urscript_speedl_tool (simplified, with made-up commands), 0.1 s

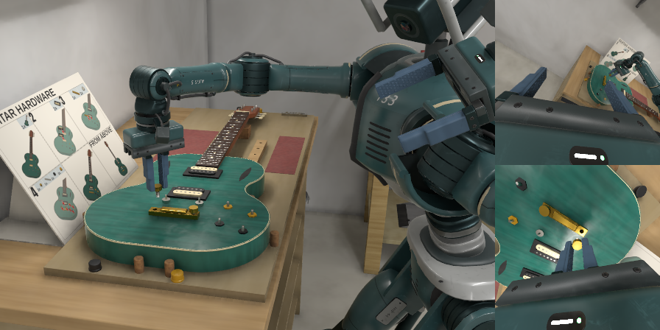R -182 479 1024, 0 100 0, -83 0 -56, 18. L 183 205 644, -88 46 8, -4 -24 97, 110. Base. Camera 616, 0 39 92, 100 -1 0

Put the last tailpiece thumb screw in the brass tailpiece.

right: speedl(in_tool([0.015, 0.018, 0.037, -0.05, -0.02, -0.08]), a=5)
right: rq_move(254)
left: speedl(in_tool([0.000, 0.000, 0.000, 0.00, 0.00, 0.00]), a=5)
left: rq_move(0)
set_base([0.000, 0.000, 0.00])
